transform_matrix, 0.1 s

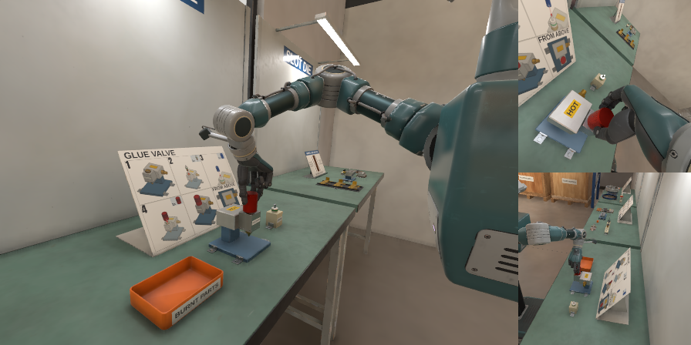R 498 -105 156, 0 0 -100, 2 -100 0, 34, tips 15 22 125, 24 70 126, 7 71 126, -10 40 66, -21 39 59. Base. Camera 157 412 339, 51 -84 -18, -85 -53 5
matrix: 1.000 0.018 -0.001 0.498 0.018 -1.000 0.004 -0.105 -0.001 -0.004 -1.000 0.156; gripper: 0.034; thumb: 0.015 0.022 0.125; index: 0.024 0.070 0.126; middle: 0.007 0.071 0.126; ring: -0.010 0.040 0.066; little: -0.021 0.039 0.059
base: 0.000 0.000 0.000

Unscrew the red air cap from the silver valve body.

matrix: 1.000 0.020 -0.003 0.498 0.020 -1.000 0.004 -0.105 -0.003 -0.005 -1.000 0.155; gripper: 0.016; thumb: 0.018 0.055 0.113; index: 0.022 0.056 0.121; middle: 0.006 0.056 0.119; ring: -0.010 0.040 0.063; little: -0.021 0.039 0.057
